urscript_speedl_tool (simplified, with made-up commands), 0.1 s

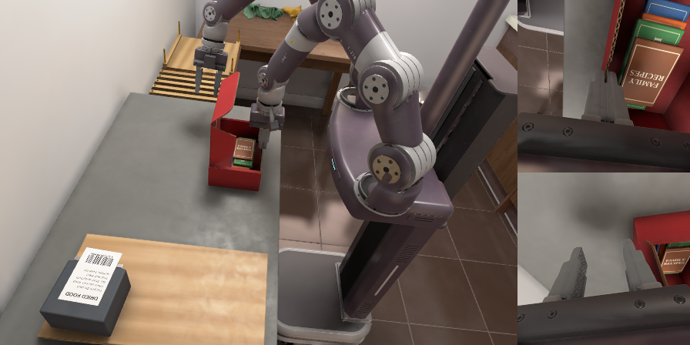R -93 617 956, -9 95 -28, 100 8 -5, 46. L 92 686 808, 0 100 -1, -100 1 6, 2. Base. Camera 1636, 8 71 70, 99 -11 0

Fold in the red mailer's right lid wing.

right: speedl(in_tool([0.017, 0.117, -0.013, 0.00, -0.19, 0.01]), a=5)
right: rq_move(130)
left: speedl(in_tool([0.000, 0.003, 0.001, 0.00, 0.00, 0.00]), a=5)
left: rq_move(255)
set_base([0.000, 0.000, 0.00])
